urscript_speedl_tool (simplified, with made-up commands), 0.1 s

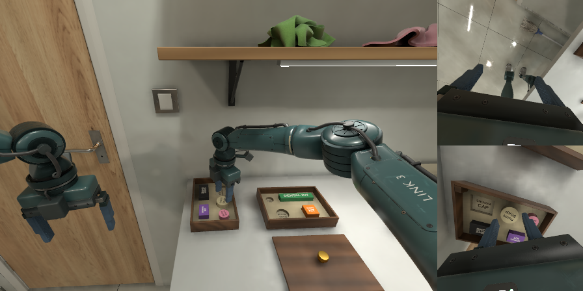R 17 442 493, -1 100 2, 55 2 -84, 50. L -299 347 275, 0 100 -1, 97 0 24, 110. Base. Camera 508, 0 46 89, 100 0 0

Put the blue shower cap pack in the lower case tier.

right: speedl(in_tool([0.130, 0.114, -0.108, 0.03, 0.11, 0.16]), a=5)
right: rq_move(121)
left: speedl(in_tool([0.000, 0.000, 0.000, 0.00, 0.00, 0.00]), a=5)
left: rq_move(0)
set_base([0.000, 0.000, 0.00])
